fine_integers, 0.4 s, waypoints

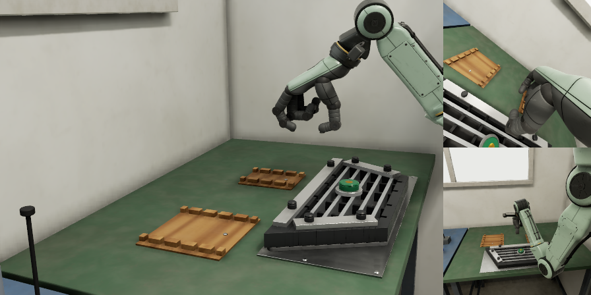R 549 119 171, 0 0 -100, 99 -13 0, 29, tips 22 23 129, 22 90 131, 8 53 90, -13 49 80. Base. Camera 387 1175 417, 31 -92 -25, -95 -31 -4
54917,11905,17080,23606,20693,-27,2913,2207,2281,12908,2180,8954,13057,814,5255,8956,-1325,4856,7958,0,0,0

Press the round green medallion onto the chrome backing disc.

57081,12386,20887,23608,20693,-42,2928,2182,2310,12882,2182,9019,13078,816,5257,8967,-1323,4856,7969,-7,-1,2
